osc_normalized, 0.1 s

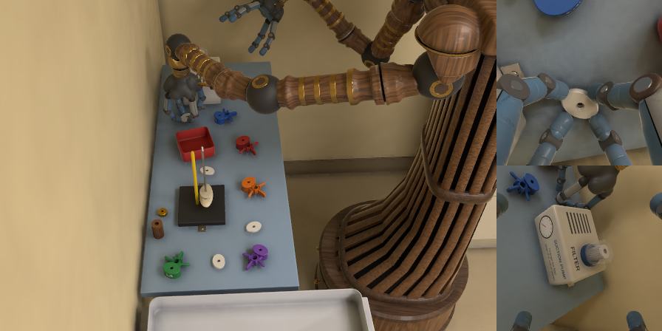R 646 -329 199, 63 59 -50, 73 -66 15, 195, tips 0 -110 179, 109 0 179, 0 109 179, -109 0 179. L 818 -73 20, 0 0 -100, -64 77 0, 32, tips 0 27 177, 30 0 178, 0 -24 176, -30 0 178. Base. Camera 413 1451 1328, 9 -70 -71, -99 -12 0

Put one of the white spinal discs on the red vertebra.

[0.000, 0.000, 0.000, 0.000, 0.000, 0.000, -1.00, 0.000, 0.000, 0.000, 0.000, 0.000, 0.000, 0.000, 0.000, 0.000, 0.000, 0.000, 0.000, -0.060, 0.030, 0.091, 0.000, 0.000, 0.000, 0.68, 0.000, 0.000, 0.000, 0.000, 0.000, 0.000, 0.000, 0.000, 0.000, 0.000, 0.000, 0.000, 0.000, 0.000, 0.000]
